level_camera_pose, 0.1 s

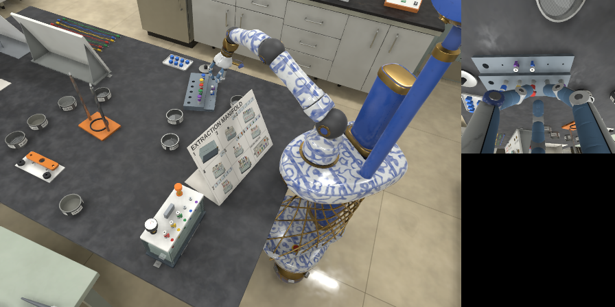R -38 977 1280, -32 95 2, -54 -16 -83, 19, tips 0 -18 146, 15 8 147, -15 9 146. Base. Camera 1924, 3 78 63, 100 -4 0
R491744570468595502446484417019t500500500i500500500m500500500 B500500500

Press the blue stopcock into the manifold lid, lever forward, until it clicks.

R489755574466594503447483417019m500499500
